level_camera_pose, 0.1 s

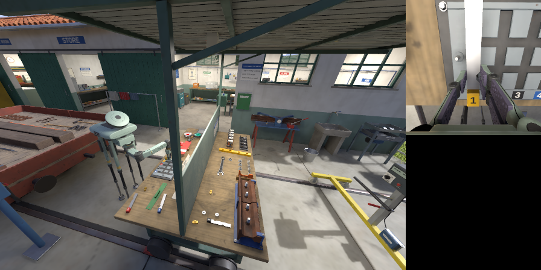R -421 1105 1474, 1 100 0, -23 0 -97, 26. Base. Camera 1190, 1 45 89, 100 -2 0
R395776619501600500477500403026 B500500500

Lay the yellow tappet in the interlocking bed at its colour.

R395776619502600500477500403000
